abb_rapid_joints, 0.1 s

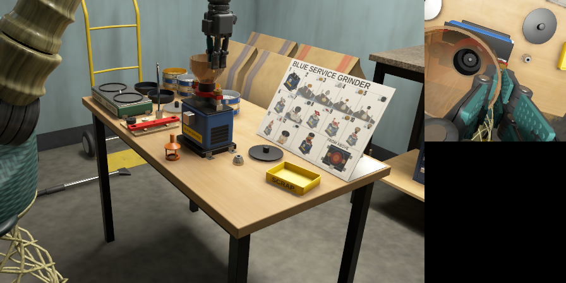R joints 152 11 19 100 -22 -58 33, 734 -145 300, -1 0 -100, -15 -99 0, 8. Torso joints 556. Base. Camera -153 -1059 611, 63 66 -41, 73 -68 2
MoveAbsJ [151.6,11.0,19.2,99.7,-21.6,-58.1,32.8], vmax, fine, tool0;
g_MoveTo 7.5;
Set_torso [556.0];
Set_base [0.0,0.0,0.0];

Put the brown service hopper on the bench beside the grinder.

MoveAbsJ [152.2,11.1,19.4,99.2,-21.3,-59.2,32.5], vmax, fine, tool0;
g_MoveTo 0.0;
